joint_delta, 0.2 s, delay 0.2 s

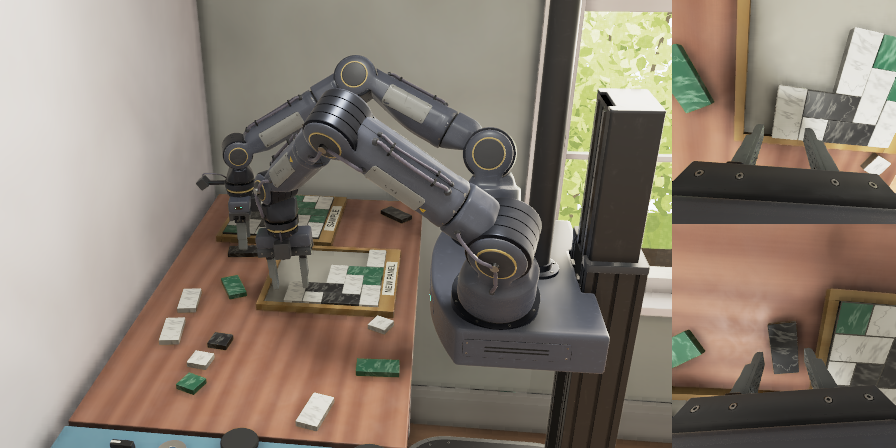R joints 7 63 13 60 -37 63 10, 625 -207 41, 0 0 -100, 14 -99 0, 52. L joints -15 58 13 87 -35 54 -37, 474 2 53, -8 0 -100, -99 -6 8, 52. Torso joints 528. Base. Camera 189 1340 864, 12 -89 -44, -99 -13 -2

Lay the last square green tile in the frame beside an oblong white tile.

L585452453486523498575500 B500500500
